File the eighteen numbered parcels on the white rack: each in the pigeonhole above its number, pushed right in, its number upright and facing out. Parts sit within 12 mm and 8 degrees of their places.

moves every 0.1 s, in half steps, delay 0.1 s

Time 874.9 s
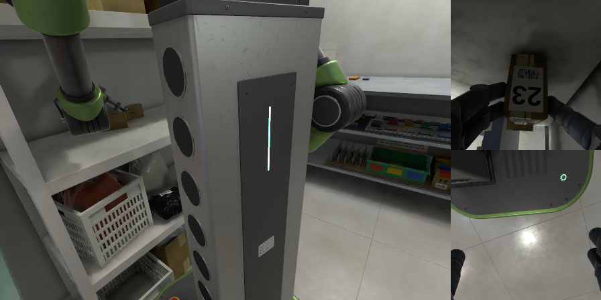C524 R530651412500600500440500580126t500425646i512574647m488574647e563538377 L377563513554570547434500575035t500526645i512474646m488474647e405541402

L521442487502488499500
L541432474501478499500
L562426461504472499500
L581424444506466498500
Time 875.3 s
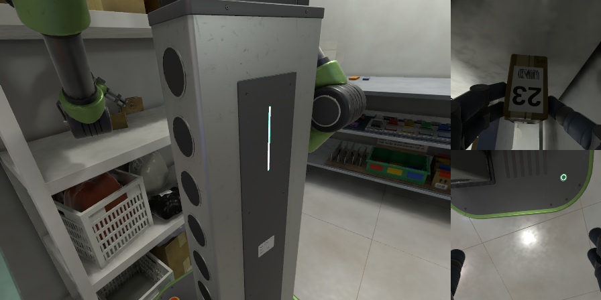C524 R530651412500600500440500580126t500425646i512574647m488574647e563538377 L381553511550569552428500570035t500526645i512474646m488474647e407542401

L594428431512462495500
L596436421516462494500
L594444419519464494500
L582452427519470494500
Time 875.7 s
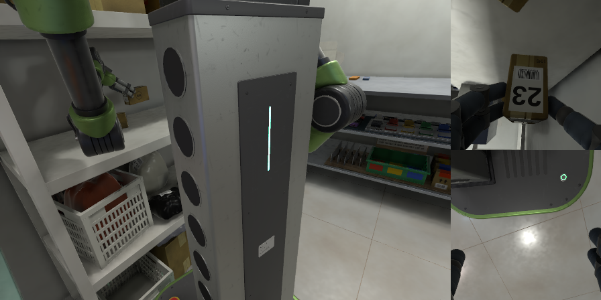C524 R531651412500600500440500580126t500425646i512574647m488574647e563538377 L396542500538564566415497552035t500526645i512474646m488474647e419551390

L569460439517476493500
L550472454513482494500
L535480467510488496500
L518488481506494498500
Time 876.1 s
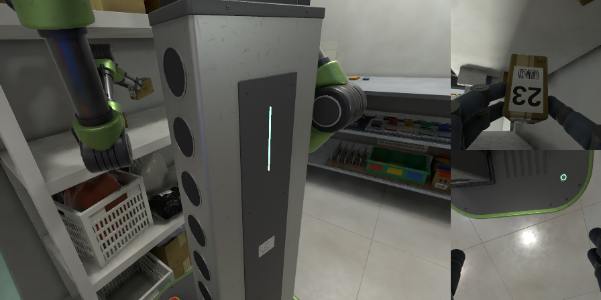C524 R531651412500600500440500580126t500425646i512574647m488574647e563538377 L406535491531557576408496540035t500526645i512474646m488474647e428556376

hold
hold
hold
hold
hold
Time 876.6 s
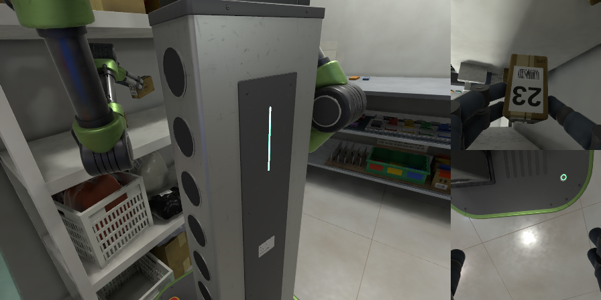C524 R531651412500600500440500580126t500425646i512574647m488574647e563538377 L408534489529555579407496537035t500526645i512474646m488474647e429557374

L502500499
L502502499
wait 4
B499497501
B498493502
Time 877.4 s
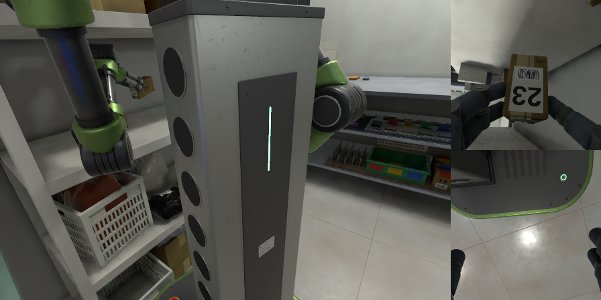C524 R531651412500600500440500580126t500425646i512574647m488574647e563538377 L408534489529555578407496537035t500526645i512474646m488474647e429557373

B496488504
B495483505
B493478506
B492473508
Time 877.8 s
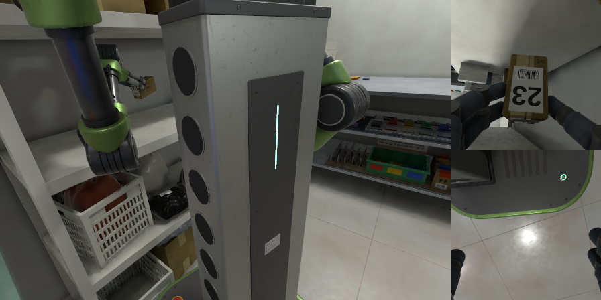C524 R534651413500600500440500580126t500425646i512574647m488574647e567538379 L411534489529555579407496537035t500526645i512474646m488474647e434557374

B491469510
B489464511
B488460512
B487456514
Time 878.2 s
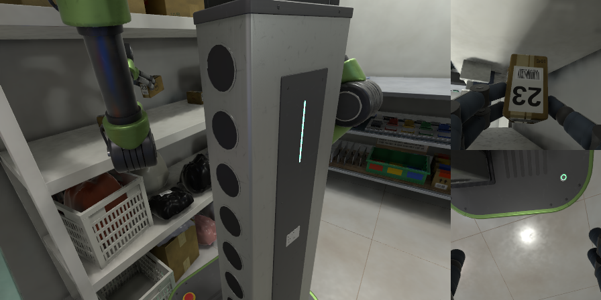C524 R543651418500600500438500578126t500425646i512574647m488574647e579538386 L419534491527555579406496535035t500526645i512474646m488474647e446557377

B486452515
B484448516
B483444517
B483441518
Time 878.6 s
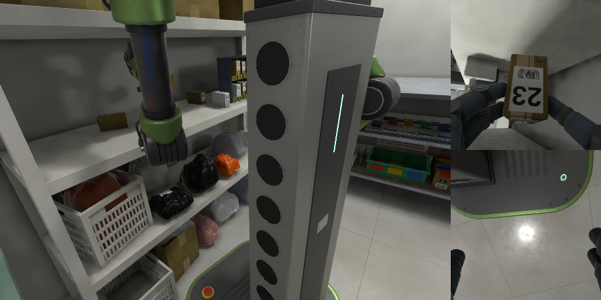C524 R562651428500600500434500575126t500425646i512574647m488574647e597538396 L434534496523555580405496530035t500526645i512474646m488474647e464557382

B482437519
B481435520
B480432521
B479430522
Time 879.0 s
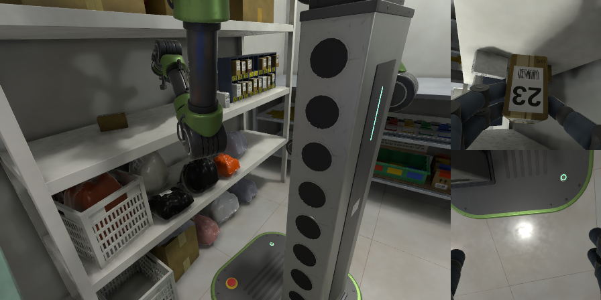C524 R581651440500600500431500572126t500425646i512574647m488574647e620538412 L450534501519555581403496526035t500526645i512474646m488474647e489557390

B479428522
B479427523
B479425523
B478424523
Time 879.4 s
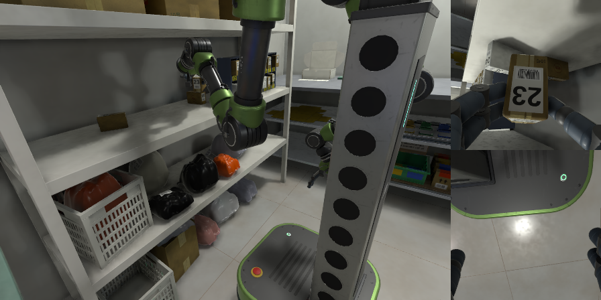C524 R605651456500600500427500568126t500425646i512574647m488574647e646538430 L470534509514555583402496520035t500526645i512474646m488474647e516557401

B478423523
B477423524
B478423524
B478424523
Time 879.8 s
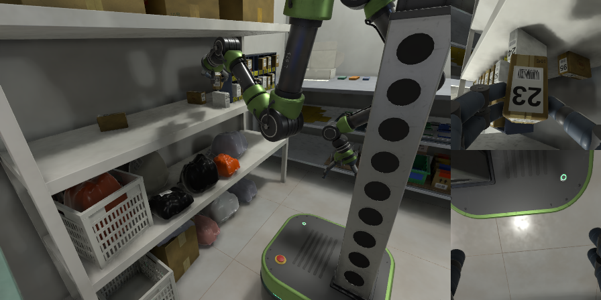C524 R632651477500600500422500562126t500425646i512574647m488574647e672538453 L494534520508555583401496512035t500526645i512474646m488474647e544557414

B478425523
B478426523
B479427523
B479428522
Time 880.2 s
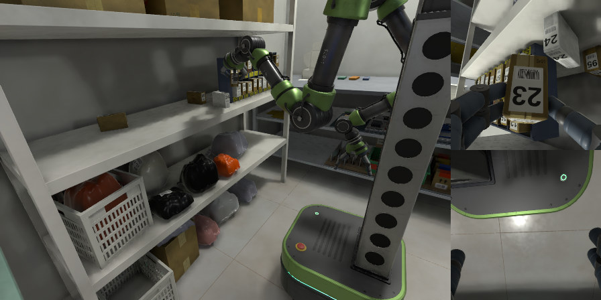C524 R655651498500600500418500557126t500425646i512574647m488574647e697538476 L514534532502555584400496506035t500526645i512474646m488474647e572557429

B480431521
B480433520
B481436520
B482438519
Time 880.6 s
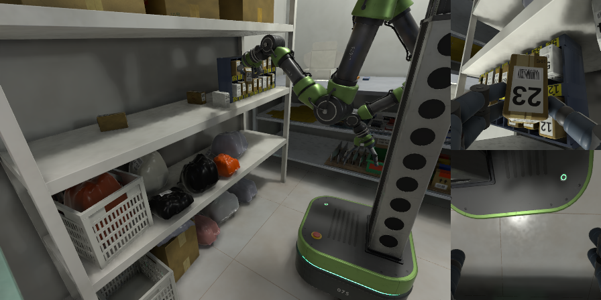C524 R675651519500600500414500552126t500425646i512574647m488574647e718538499 L533534544497555584400496500035t500526645i512474646m488474647e596557445

B483442518
B484445517
B485449516
B486452515
